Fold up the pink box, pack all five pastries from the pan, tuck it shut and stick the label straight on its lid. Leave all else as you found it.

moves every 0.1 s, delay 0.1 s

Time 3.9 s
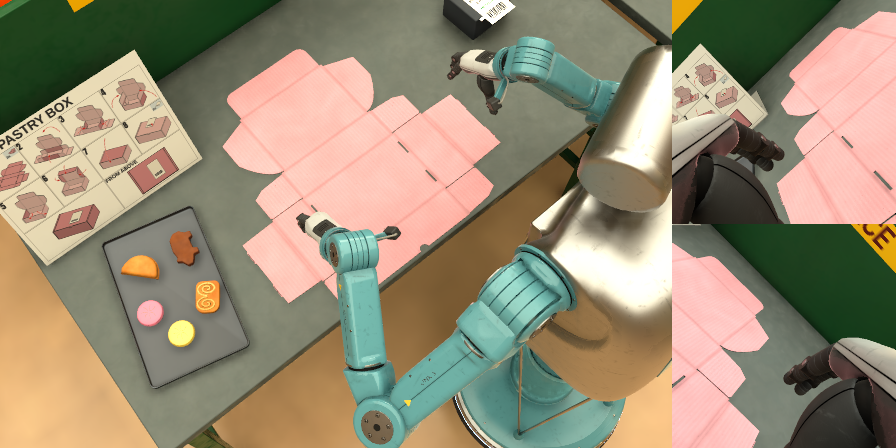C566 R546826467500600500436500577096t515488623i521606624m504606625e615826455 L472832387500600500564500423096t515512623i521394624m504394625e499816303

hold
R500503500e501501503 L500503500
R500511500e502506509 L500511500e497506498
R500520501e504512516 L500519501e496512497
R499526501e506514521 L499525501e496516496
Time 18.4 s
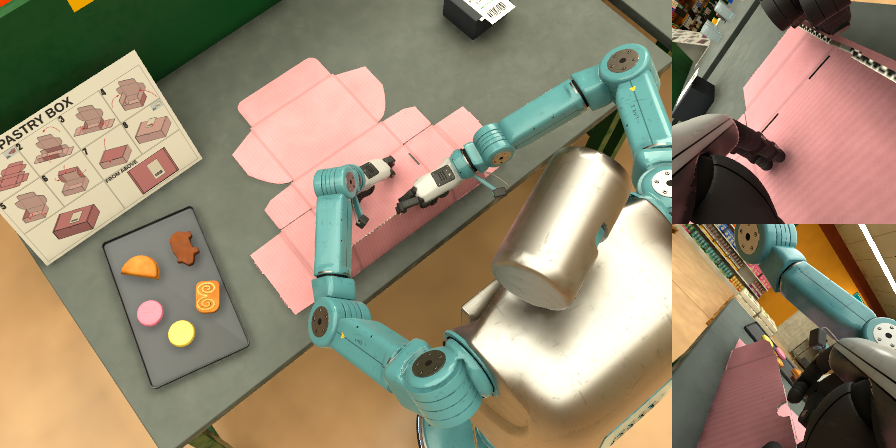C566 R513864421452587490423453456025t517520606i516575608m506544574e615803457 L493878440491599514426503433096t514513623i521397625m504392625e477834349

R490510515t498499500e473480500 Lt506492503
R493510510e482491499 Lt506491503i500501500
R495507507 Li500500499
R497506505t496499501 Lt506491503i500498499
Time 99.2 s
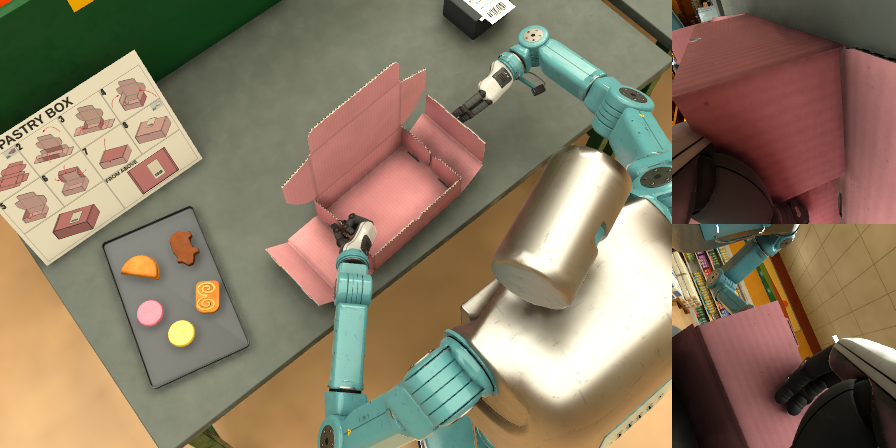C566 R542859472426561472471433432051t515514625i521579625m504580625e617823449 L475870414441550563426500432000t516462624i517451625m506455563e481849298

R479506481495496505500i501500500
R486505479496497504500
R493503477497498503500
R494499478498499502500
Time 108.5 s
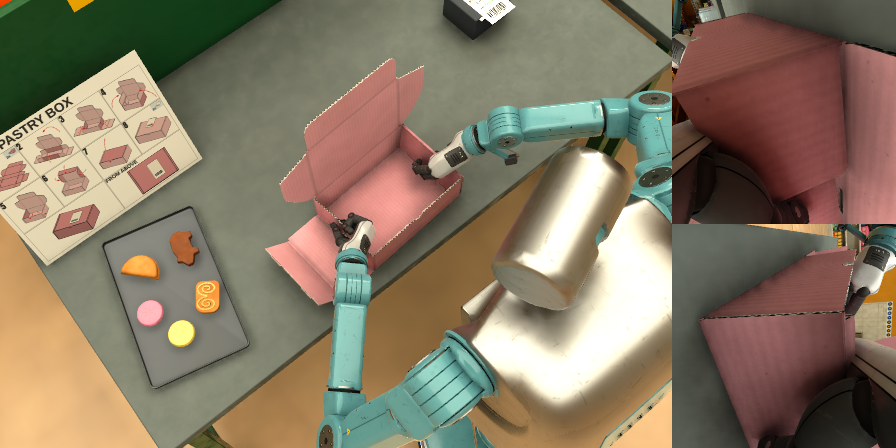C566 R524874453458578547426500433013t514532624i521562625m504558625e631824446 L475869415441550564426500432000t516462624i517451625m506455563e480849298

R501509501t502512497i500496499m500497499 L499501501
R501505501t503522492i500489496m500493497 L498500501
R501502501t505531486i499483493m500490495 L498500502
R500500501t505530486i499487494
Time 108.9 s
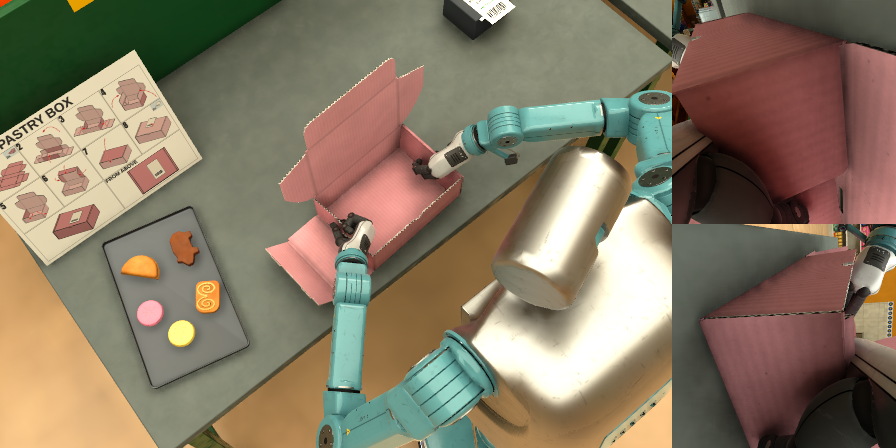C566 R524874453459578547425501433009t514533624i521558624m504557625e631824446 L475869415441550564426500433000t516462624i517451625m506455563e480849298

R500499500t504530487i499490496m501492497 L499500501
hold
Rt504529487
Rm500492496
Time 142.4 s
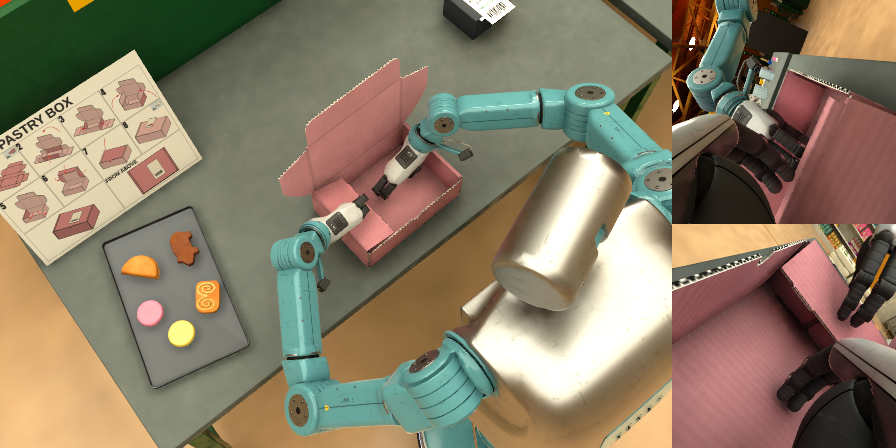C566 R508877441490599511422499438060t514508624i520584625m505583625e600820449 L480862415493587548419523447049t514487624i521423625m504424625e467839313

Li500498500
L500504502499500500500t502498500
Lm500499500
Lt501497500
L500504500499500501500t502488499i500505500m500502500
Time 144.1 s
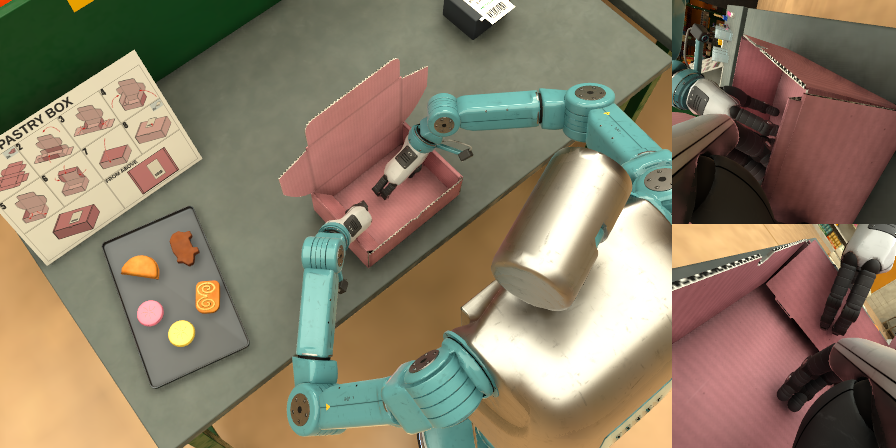C566 R508877441490599511422499438060t514508624i520584625m505583625e600820449 L478867414469584544422503438027t514476624i521434624m504433624e468841311

L500507501501499502500t504480495i500508498
L500507500501499502500t505480494i500508498m500504499
L500508500501500502500t505479495i500509498
L500508500501500502500t506479494i500511497m500503499
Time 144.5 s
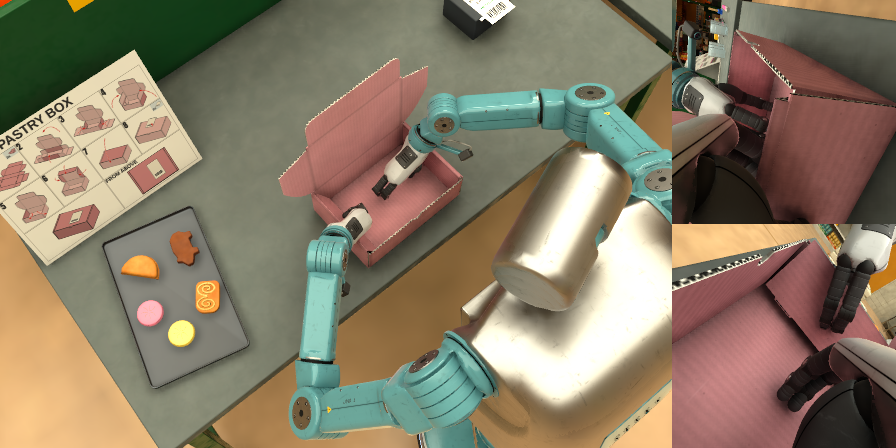C566 R508877441490599511422499438060t514508624i520584625m505583625e600820449 L478868414464582546423502437020t513472623i521436624m504439623e469842310

L499508500501500502500t506478494
L499509500501500502500t506478493i500512496
L499509500501500501500t506477493i500513496m500502500
L498509499501500501500t507477492m500503499
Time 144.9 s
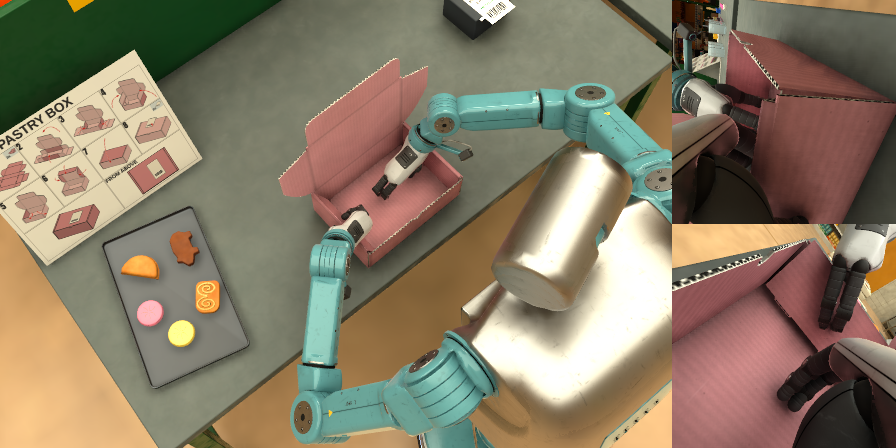C566 R508877441490599511422499438060t514508624i520584625m505583625e600820449 L477868413462579548423501437017t512471623i521437624m504439623e469842308

L498509499500500501500t507477492i499514495
L498509499500500501500t507474491i499517494m500507498
L499508500500500501500
L499510501500500501500t508474491i499518494m500508498
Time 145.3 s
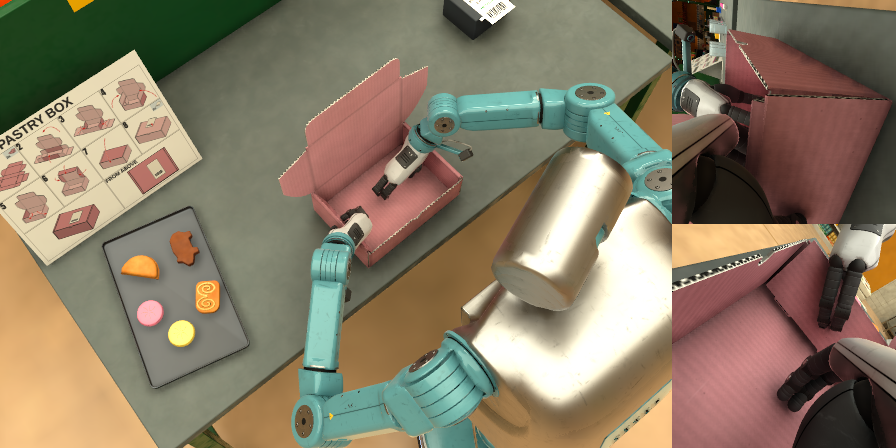C566 R508877441490599511422499438060t514509624i520584625m505583625e600820449 L477868413460577550423502436014t512468622i521438624m504440623e470842306

L499513502
L499515503
L499515503t509474489m500506497
L499514502t506473490i500513495m500503499
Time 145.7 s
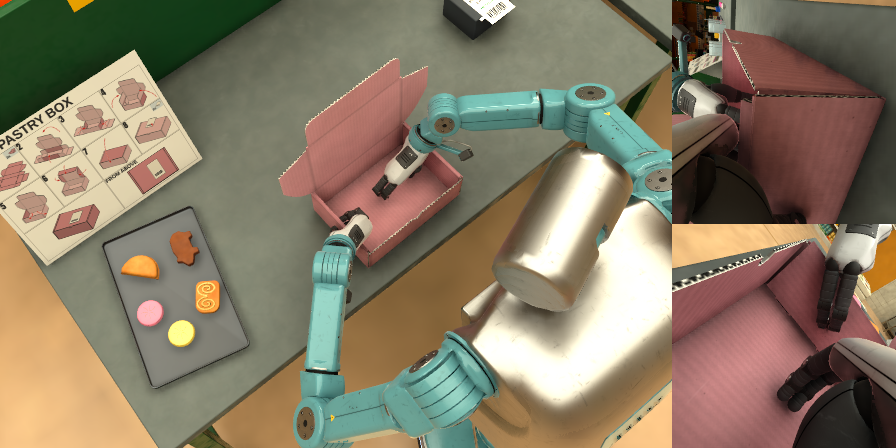C566 R508877441490599511422499438060t514508624i520584625m505583625e600820449 L477870413459576551423502436009t512468623i520443623m504444622e471843306

hold
hold
L500512503
L500512503
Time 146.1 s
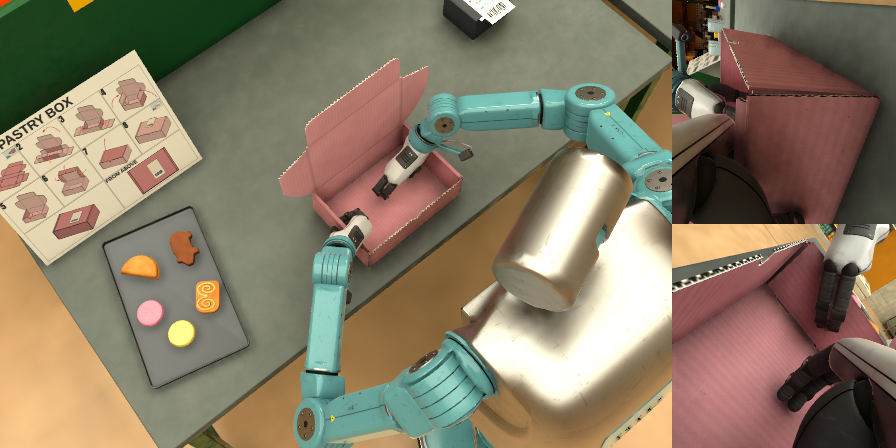C566 R508877441490599511422499438060t514508624i520584625m505583625e600820449 L477870413459576551423502436007t510466622i520444623m504444622e471843305

hold
hold
L500513503t507481493i500506498m501500500
L500514503t506485496i500503499m500498501
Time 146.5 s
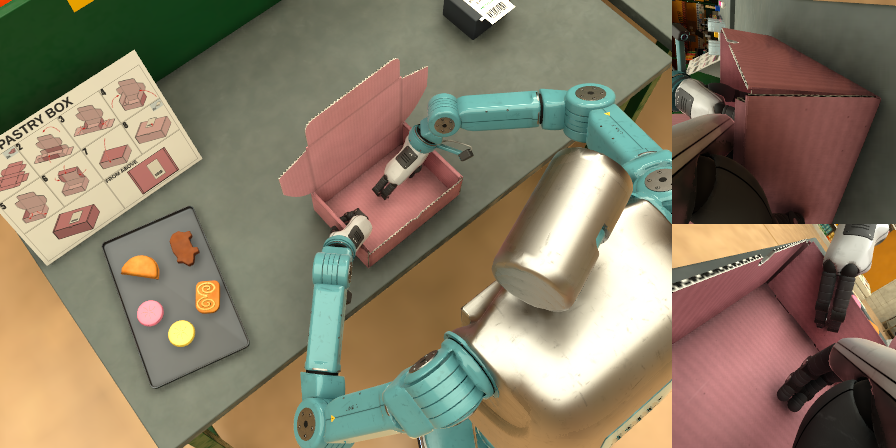C566 R508877441490599511422499438060t514508624i520584625m505583625e600820449 L476870413459576551423502436007t510467622i520444622m504444622e471843305

L500515503t506489497i500501500
L500514503t506491498i501500500m500498501
L501512502499501500500t505493498
L501512501t504493499i500499500m500498501
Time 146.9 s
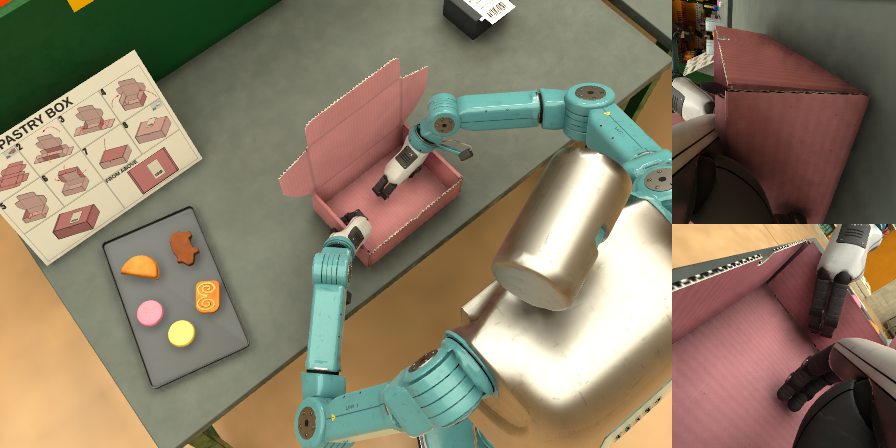C566 R508877441490599511422499438060t514509624i520584625m505583625e600820449 L476873413459576551423501436011t512468623i521442623m504442623e471843305

L500512501t504494499
L500512501m500498501
Li500499500
Lt504494498
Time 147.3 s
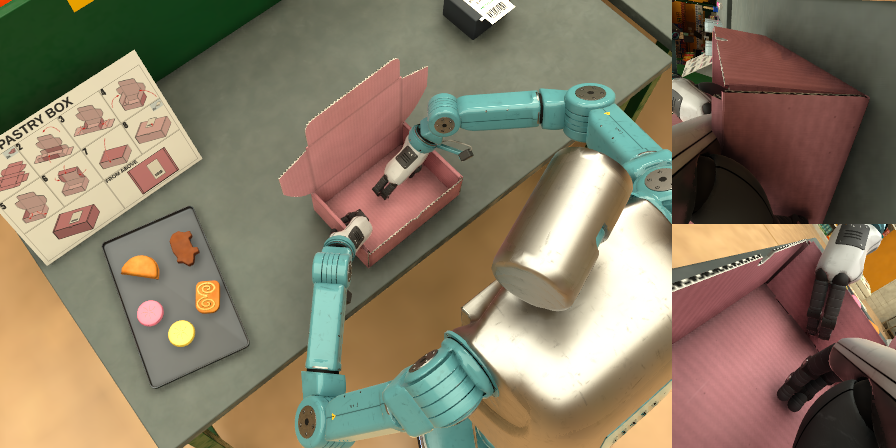C566 R508877441490599511422499438060t514509624i520584625m505583625e600820449 L477873414460577550423501436015t512470624i521441624m504440624e471843306

Lt504494499
hold
hold
L499506500t504486496i500505499m500502499
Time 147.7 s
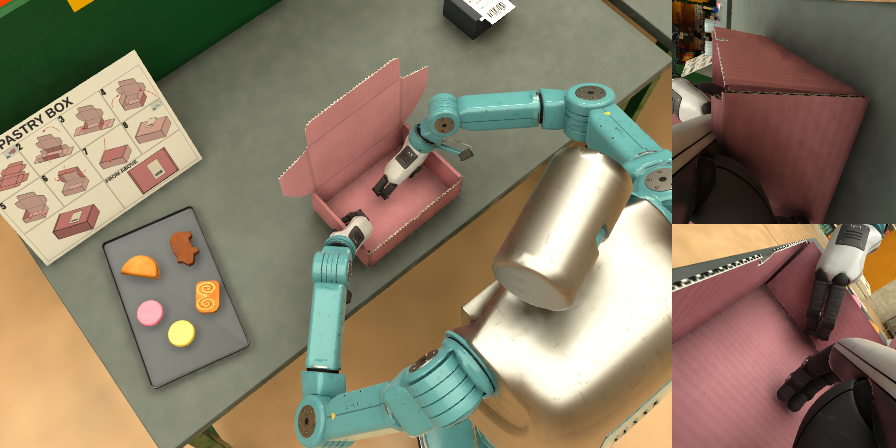C566 R508877441490599511422499438060t514509624i520584625m505583625e600820449 L477874414460577550423501437017t513471624i521439624m504439625e471843306

L499503500t505475491i499512496m500505497
L499500500t505470488i499515494m500507496
L500499501t505470488i499514495m500507498
L501498501
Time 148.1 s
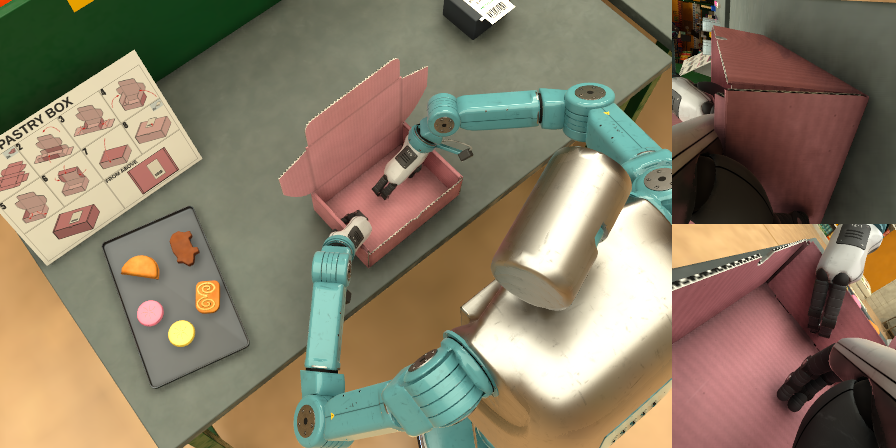C566 R508877441490599511422499438060t514508624i520584625m505583625e600820449 L476873413460577549423500436008t514467623i520444623m504444622e471843306

Lt504471488i500512495
L501499502
Lm500504498
hold
hold
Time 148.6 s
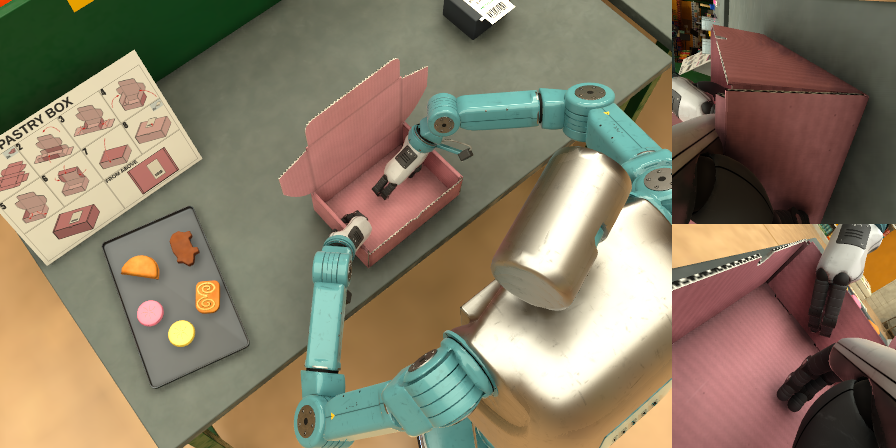C566 R508877441490599511422499437060t514508624i520584625m505583625e600820449 L476873413459577549423500436006t514467624i520445623m504445623e471843306

L501500502t502478491i500507497m500502499
L501502502t501484494i500503499m500499500
L501504501t501488496i500501500m500498501
L501507501t501491497i500499500m500498501
L500509501t500493498i500498501m500498501
L500510501t500494499i500498501m500498501
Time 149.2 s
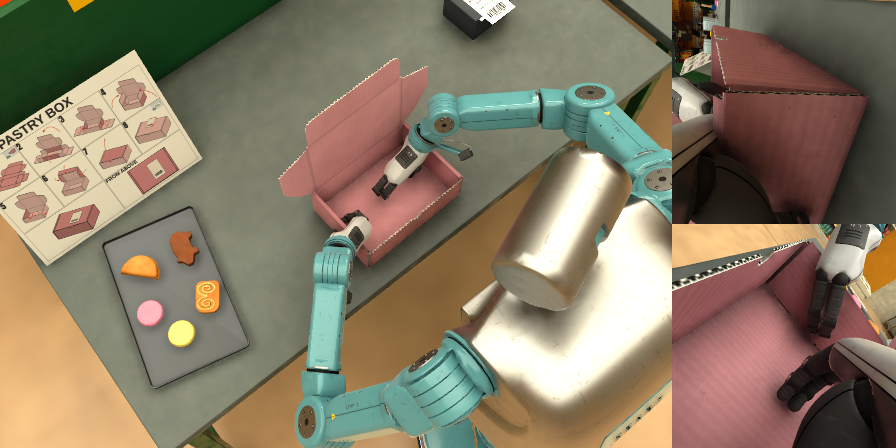C566 R508877441490599511422499438060t514509624i520584625m505583625e600820449 L477873413459577549423501436010t513469624i521444623m504443624e471843306

L500510501t501494499i500498501
L499510501t501494499m500498501
Lt501494499i500499500
Lt501495499
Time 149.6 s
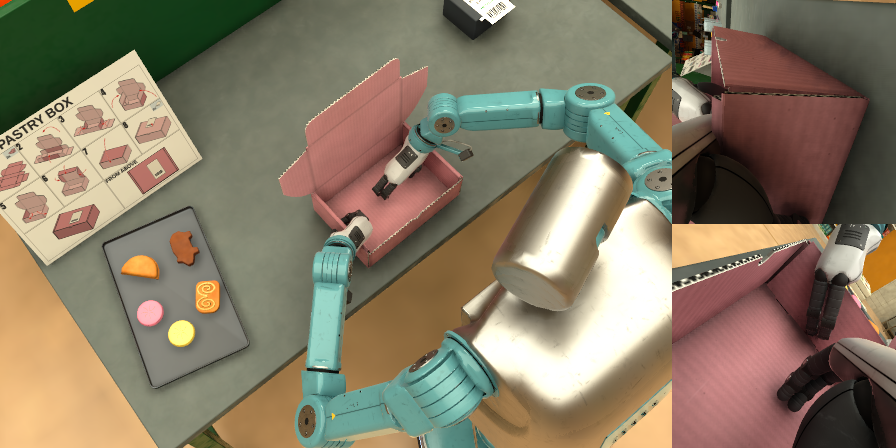C566 R508877441490599511422499438060t514509624i520584625m505583625e600820449 L477874413460577549423501436015t512471624i521440625m504441625e471843306

hold
hold
L498506500t502492498i500502499m500501499
L498502500t503482495i500508497m500504498
L499500501t504472489i500515494m501507496
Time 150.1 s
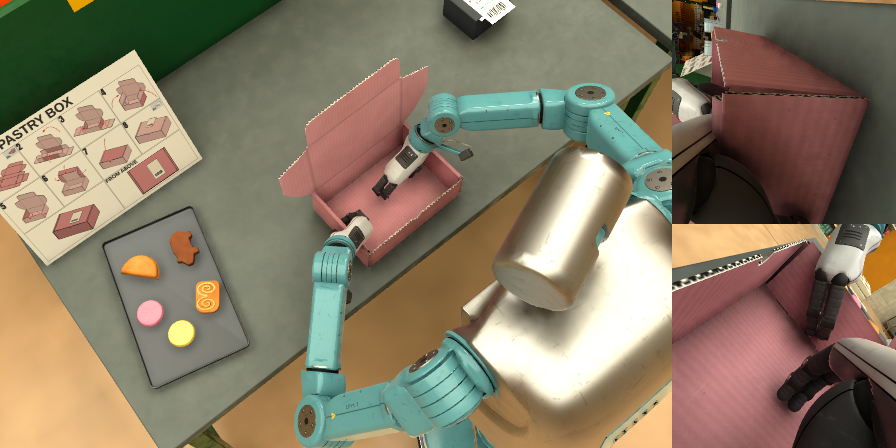C566 R508877441490599511422499438060t514509624i520584625m505583625e600820449 L477874413460578549423501436016t512471624i521440625m504440625e471843306

L499498501t505469487i499516493m501508497
Lt504469487i499514495
Li499512495
hold
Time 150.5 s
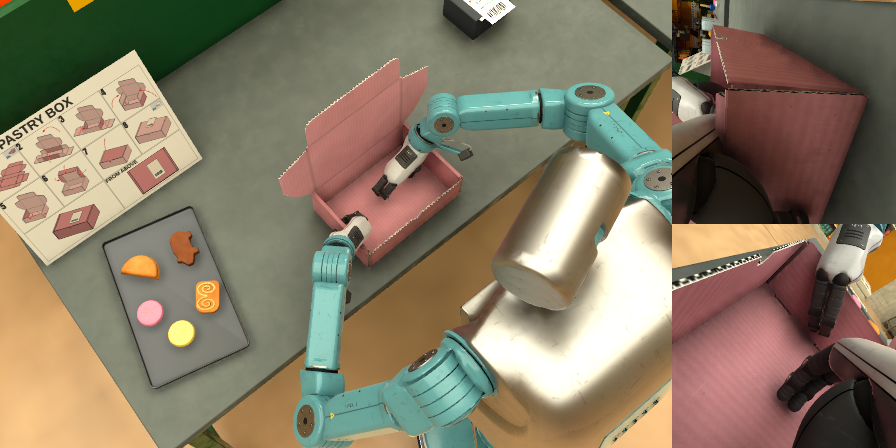C566 R508877441490599511422499437060t514508624i520584625m505583625e600820449 L476873413459577549423500436005t514467623i520446622m505446623e471843306

Lm500504498
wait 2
L501500502t502477491i500507497m500502499
L501502502t501484494i500503499m499500500
L501504502t500488496i501500500m499498501
L501506502t500490497i500498500m500498501
L501508501t500492498i500497501m500497501
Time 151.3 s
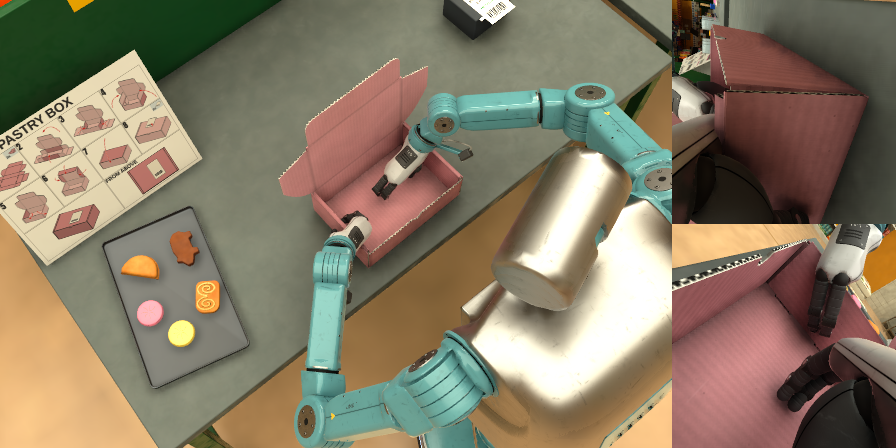C566 R508877441490599511422499438060t514508624i520584625m505583625e600820449 L476873413459577549423500436008t513468624i521445623m504445623e471843306

L500510501t500493498m500498501
L500510501t500493498i500498501
L499510501t501493498
L499510501t501494499
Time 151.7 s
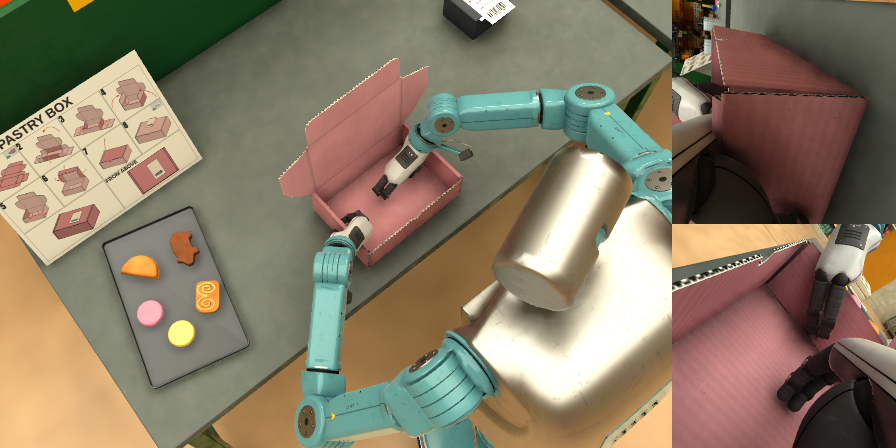C566 R508877441490599511422499438060t514509624i520584625m505583625e600820449 L477874413460577549423501436012t512470624i521442624m504442624e471843306

Lm500499500
hold
Lt502494499
hold
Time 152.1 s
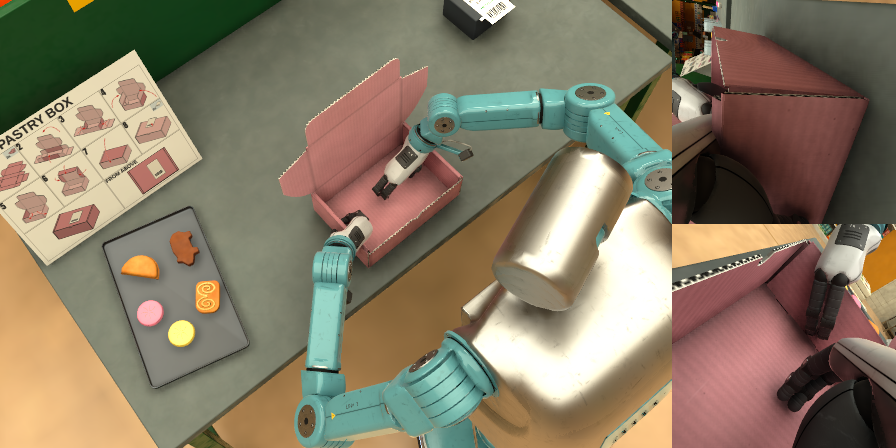C566 R508877441490599511422499438060t514508624i520584625m505583625e600820449 L477874413460577549423501436015t512471624i521441625m504441624e471843306

L498508500t502486496i500504498m500502499
L498504500t504475492i499511496m500506498
L499501501t505466486i499517493m501509496
L500499501i499514494
L500498502t505468486i499512495m500505498
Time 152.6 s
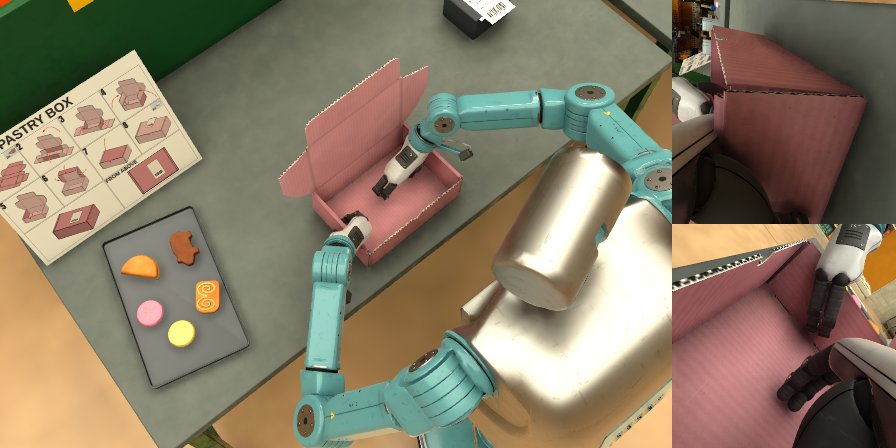C566 R508877441490599511422499438060t514508624i520584625m505583625e600820449 L476873413460578548423500436006t513467624i521447623m504446623e471843306

L501498502
Lt504469486
L501498502
hold
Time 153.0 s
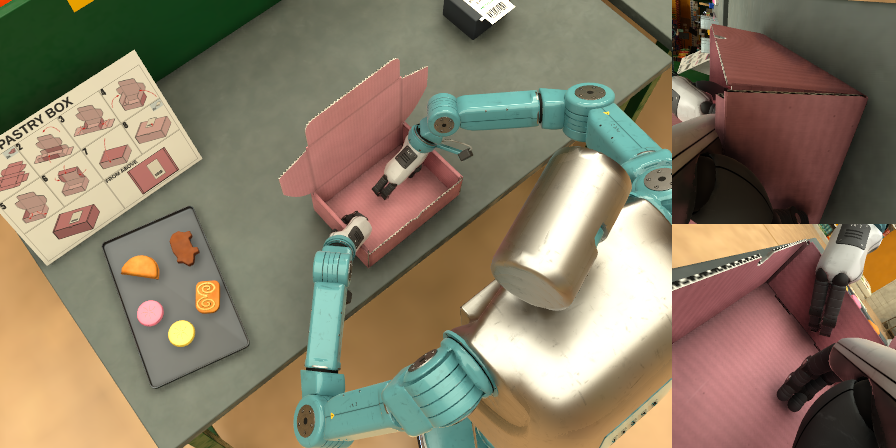C566 R508877441490599511422499437060t514508624i520584625m505583625e600820449 L476873413459577548424500436004t513466624i520448623m504447623e471843306

hold
L501500502t503476490i501507497m501502499
L501501502t502480493i501504499m500501500
L501504502t501484494i501501499m500499500
L501506502t500486496i500500499m500499501
L501508502t500487496i500499500
L500511501t500488497i500499501m500499501
L500513501t501488497i500499501
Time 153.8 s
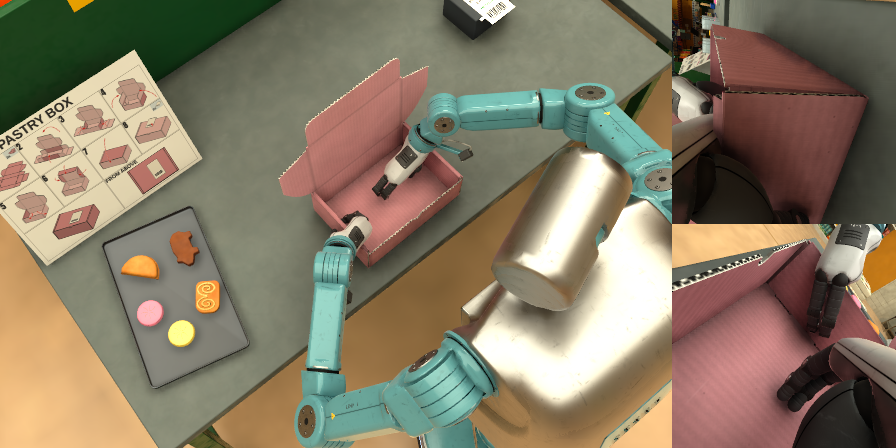C566 R508877441490599511422499438060t514508624i520584625m505583625e600820449 L477874413459577549423500436008t513468624i521446623m504445624e471843306

L500515501t503489497i500501500
hold
hold
Lt504489498
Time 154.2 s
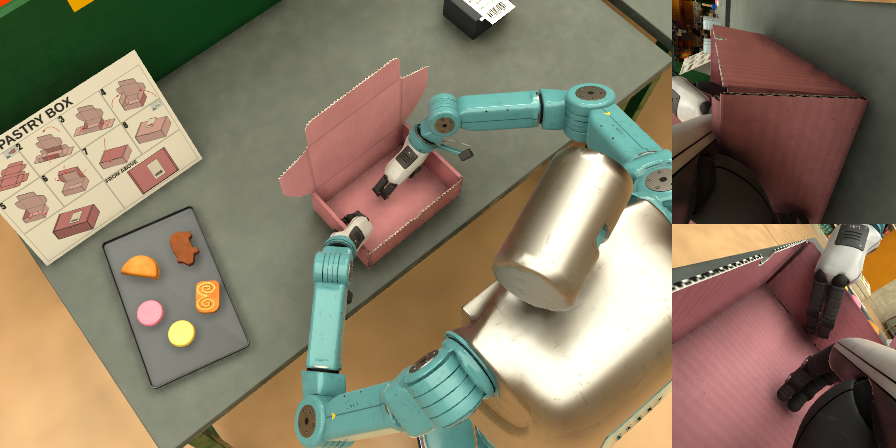C566 R508877441490599511422499438060t514509624i520584625m505583625e600820449 L477874413460578549423501436010t512469624i521445624m504445624e471843306

Lm500499500
Li499500500
hold
hold
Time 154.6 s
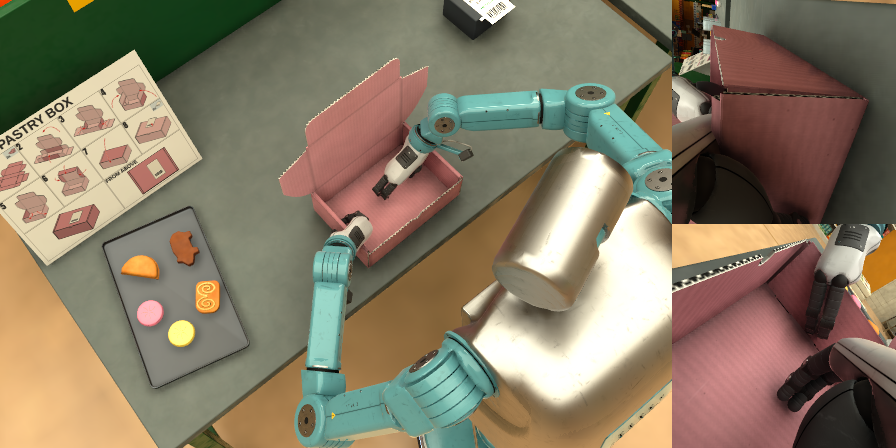C566 R508877441490599511422499438060t514509624i520584625m505583625e600820449 L477874413460578549423501436011t512470625i521445624m504444624e471843306

L498504501501501501500t502493498
L498495501500501500500t501498500
L499492501500501499500t500501500i501500500
L499492500500500499500t499502500i500499500m500498500
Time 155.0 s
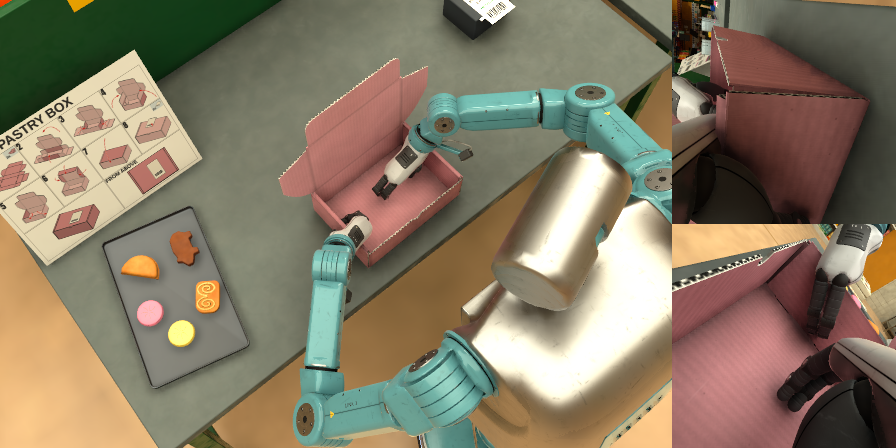C566 R508877441490599511422499438060t514508624i520584625m505583625e600820449 L477873413461579547423500436012t513470625i520444624m504444624e470843307

L499494500499500498500t499502500i500499500m500497500
L498494500497500497500t499502500i500498500m500497500
L498484500493500494500t500505499i500494499m500492500
L498473501489500491500t502509499i500486499m500487500
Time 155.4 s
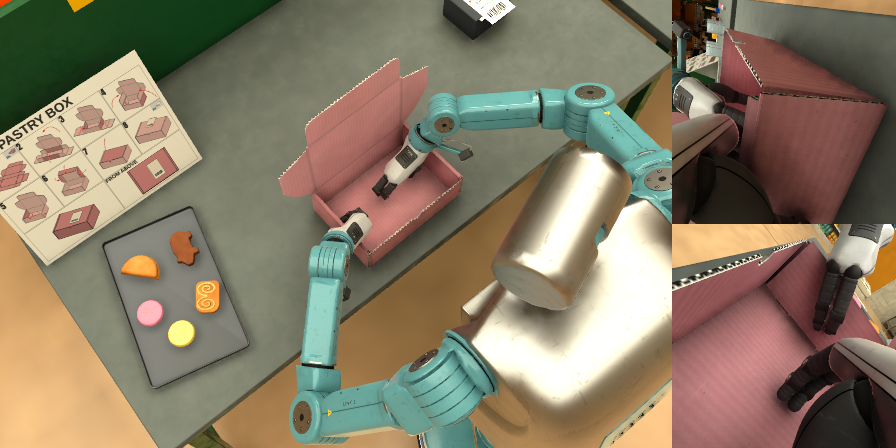C566 R508877441490599511422499438060t514509624i520584625m505583625e600820449 L477870413463581546423501436017t512473625i521440625m504441624e469841308

L498468501487500489500t502513499i500479499m500483500
L498468501486500488500t502515500i500474499m500483501
L498468501486500488500t501510500i501479498m500487501
L499470502488500489500i500492500
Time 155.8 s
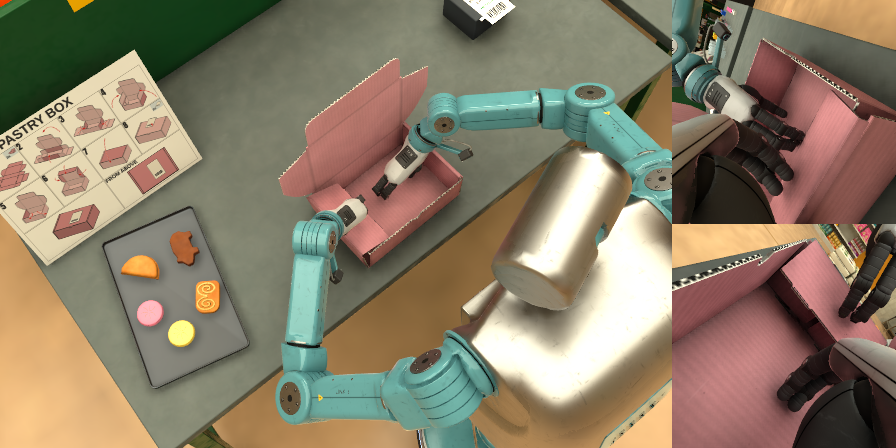C566 R508877441490599511422499438060t514509624i520584625m505583625e600820449 L477856412478593528423501436056t514488624i521414624m504421625e462833321

L499481502492500493500i500504501
Li500508502
hold
hold
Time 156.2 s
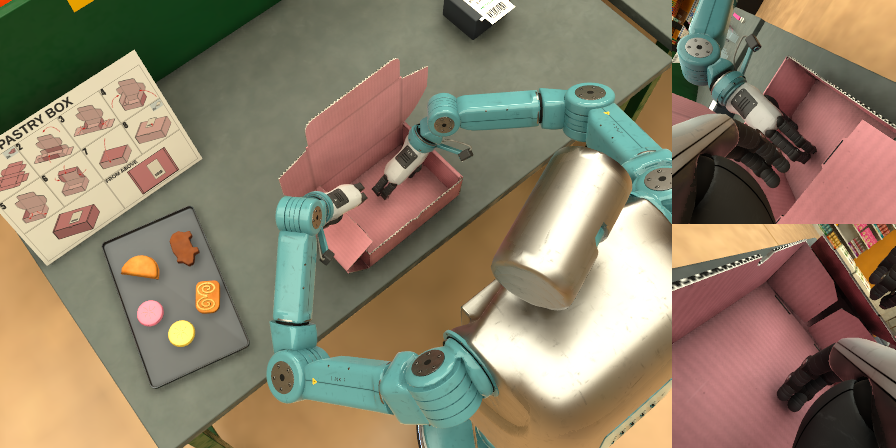C566 R508877441490599511422499438060t514509624i520584625m505583625e600820449 L477849412485597519423501436061t515491624i521414625m504416625e460830325

hold
hold
L498480497506501501500t500495500i500505500m500504500
L495461491512502501500t501492500m500503500
L482464482514504498500t500498500i500502500e494497473
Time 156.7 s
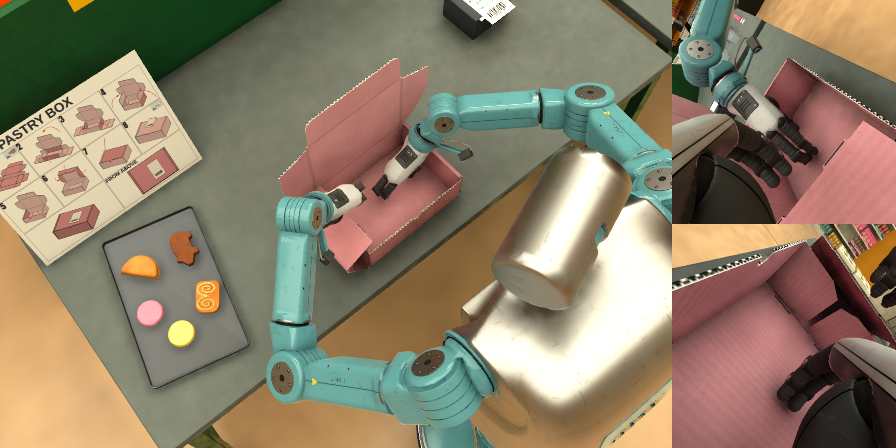C566 R508877441490599511422499438060t514509624i520584625m505583625e600820449 L477846412485596522423503437058t515490624i521416625m504417626e460829324

L469482476515506493500t500496500i500503500m500502500
L460497474515507490500t501487498i500510499m500506499
L457507473514507488500t500497500i500503500m500502500
L459514474513507487500t500503500i500498500
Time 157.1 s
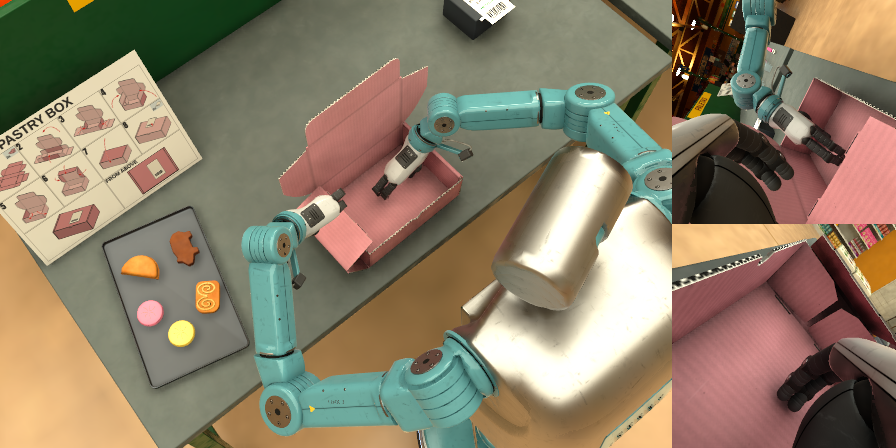C566 R508877441490599511422499438060t514509624i520584625m505583625e600820449 L464836402498589546419525447040t516479624i521425625m504422625e458830307

L463520476512508487500
L466523477512508487500m500499500
L471523480511507487500m500499500
L482516488506504492500
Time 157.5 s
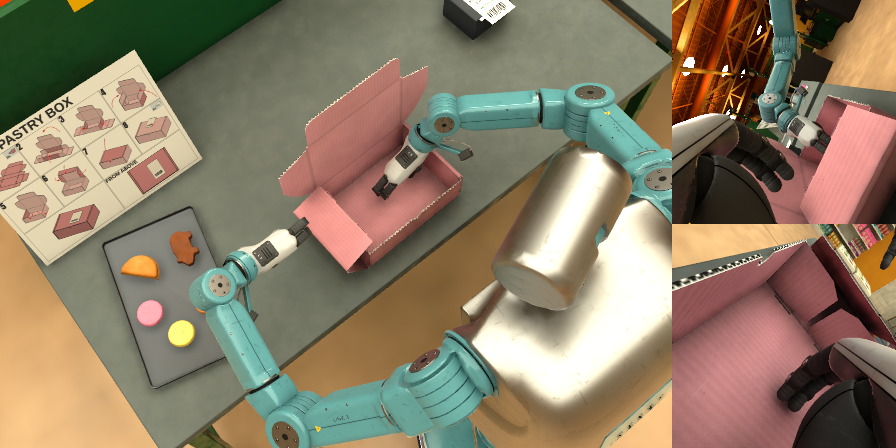C566 R508877441490599511422499438060t514509624i520584625m505583625e600820449 L451842393518579559421547461048t515485624i521421625m504421625e461832303

L494507497502502497500
L499502501
hold
hold
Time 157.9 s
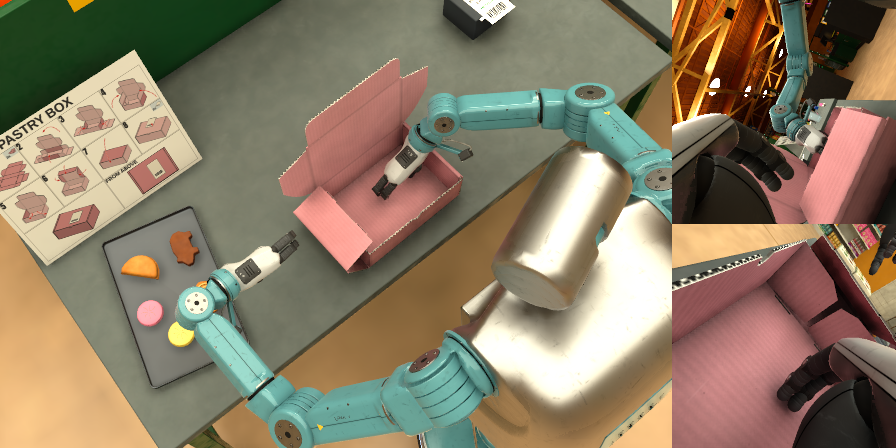C566 R508877441490599511422499437060t514508624i520584625m505583625e600820449 L447846390526573563424555467049t515485624i521421625m504421625e461833305

hold
hold
L500501501
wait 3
L502518505505503497500
L506534509510505493500
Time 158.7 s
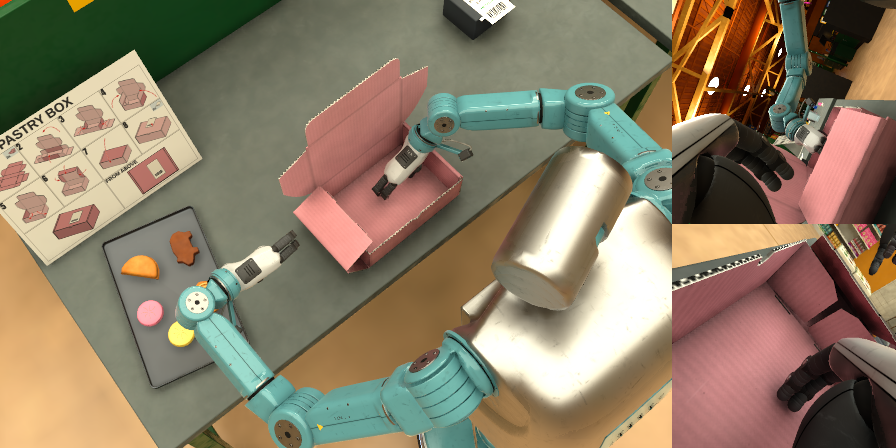C566 R508877441490599511422499438060t514508624i520584625m505583625e600820449 L447846390526574563423555467049t515485624i521421625m504421625e461833305

L514533515509505492500
L519521519506504494500
L521513521504503496500
L521510521504503496500
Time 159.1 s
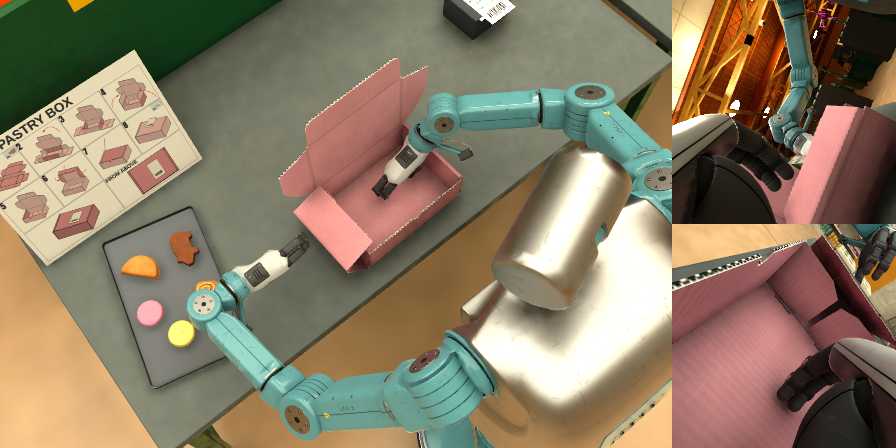C566 R508877441490599511422499437060t514509624i520584625m505583625e600820449 L453857396537562569428566479049t515485624i521421625m504421625e466838313

L520509521504503495500
L520507519505503495500
L521505512504503496500
L522502506503502496500
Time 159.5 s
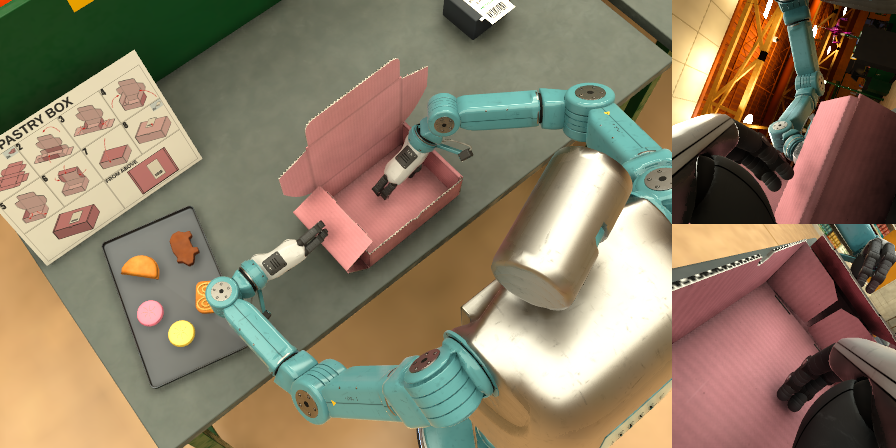C566 R508877441490599511422499438060t514508624i520584625m505583625e600820449 L463860404544555571432572487049t515485624i521421625m504421625e470842320

L521498505
L519495508501501499500
L517493511
L515492513
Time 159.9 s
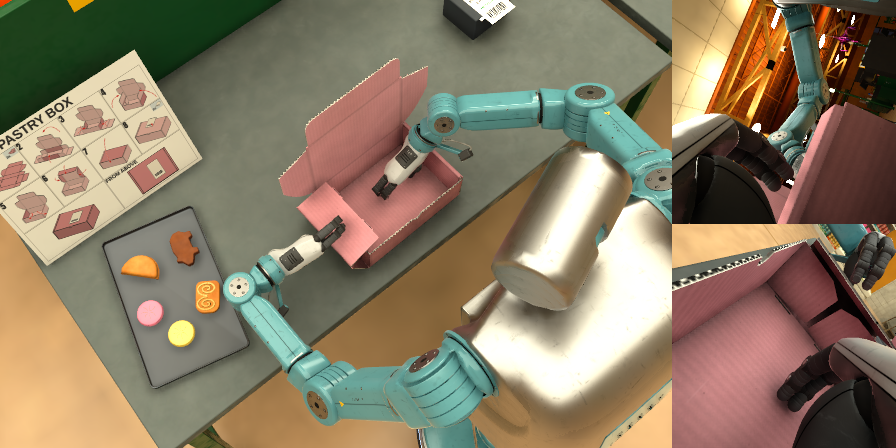C566 R508877441490599511422499437060t514508624i520584625m505583625e600820449 L472859406548551571434574491050t515486624i521421625m504421625e475845319

L515494514499500500500
L515496515498499501500e503503500
L511499511495496506500e500502492
L506501507491493511500
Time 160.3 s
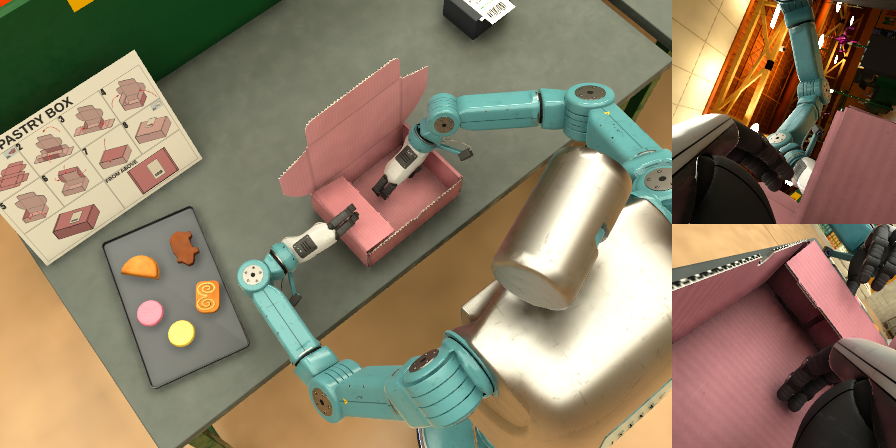C566 R508877441490599511422499438060t514508624i520584625m505583625e600820449 L478856411547553571433574490052t515488624i521421625m504421625e477847321

L506503508489492513500t499495501
L506504508488492513500t499494501
L505506507488491513500t499493501
L505507508488491513500t499492500
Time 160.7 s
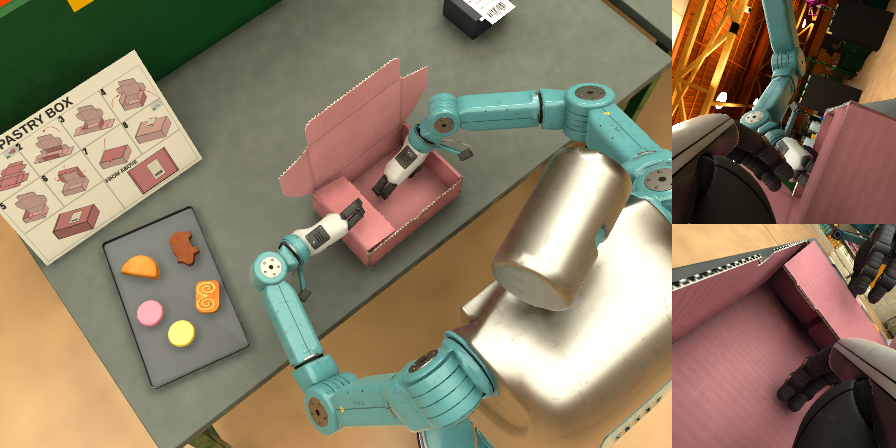C566 R508877441490599511422499438060t514508624i520584625m505583625e600820449 L480857413528570566423557472054t515490625i521421625m504421625e475846315

L504509508488492513500t500492500
L503511507489492513500
L503512507489492513500t501492499
L503511506489493512500t502491499
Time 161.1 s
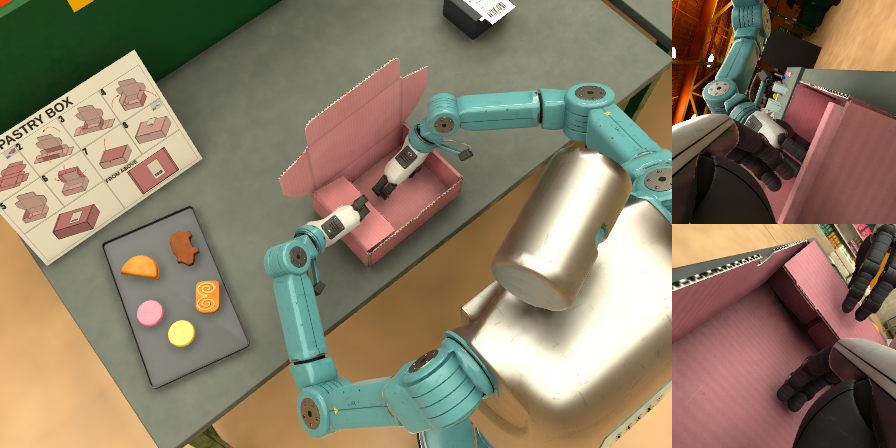C566 R508877441490599511422499438060t514508624i520584625m505583625e600820449 L480860414504584555419535453052t514488625i521421625m504421625e472844313

L502508505492496507500t502495499i500503500m500502499
L501505503497498502500t502493499i500506499m500503499
Lt502490499i500506499m500504499
Lt502492500i500503500m500502500
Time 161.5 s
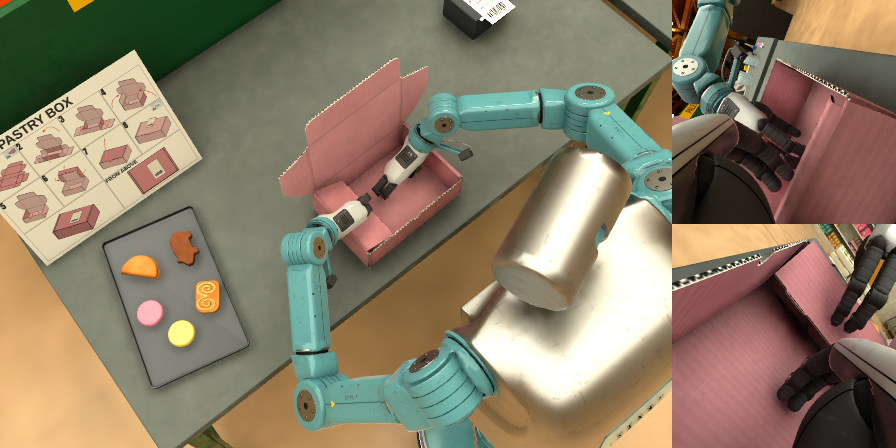C566 R508877441490599511422499438060t514508624i520584625m505583625e600820449 L480862415490588546419520445051t513488624i521423625m504422625e471843315

Lt502495500i500499500m500500501
Lt503492500i500499500m500499500
L501505501499500502500t503483498i500507499m500503499
L502507501499499504500t504471495i499515497m500507498
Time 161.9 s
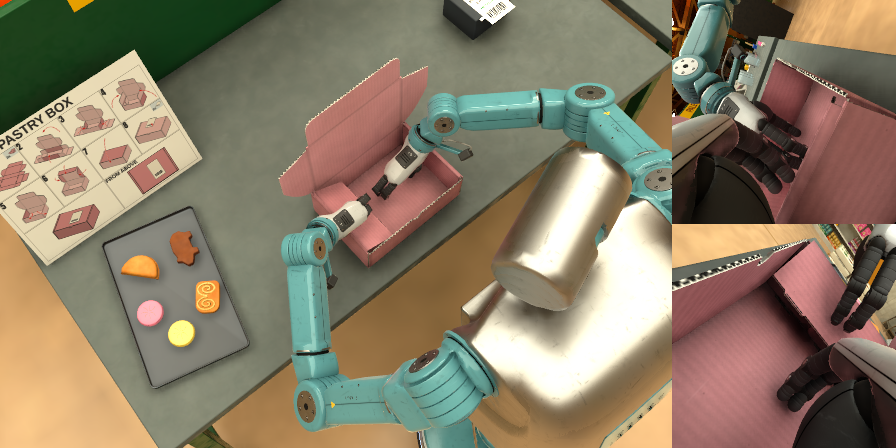C566 R508877441490599511422499438060t514508624i520584625m505583625e600820449 L480863415490588546419520444049t513488624i521425625m504424625e471843315

L502509501499498505500t504468493i499517497m500508498
L502509501499498505500t505466491i500515496m500510498
L503509502499498505500t506467491i500511498m500509499
L503508503499498505500t506471491i500510498m500508499
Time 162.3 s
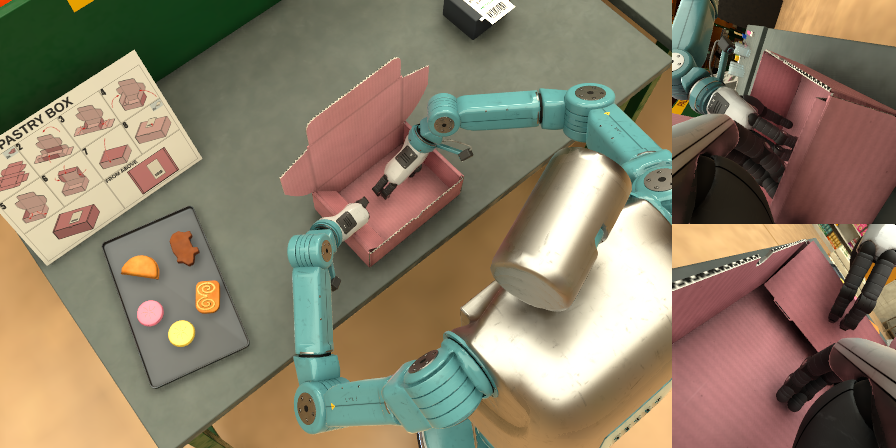C566 R508877441490599511422499437061t514506624i520580625m505583625e600820449 L479864414480587545420512441022t512474622i521440622m504434622e471843314

L503508502499498504500t506474492m500506500
L503509502500499503500i500507497
L503510502500499503500
L503510502500499503500t506479493i500505498
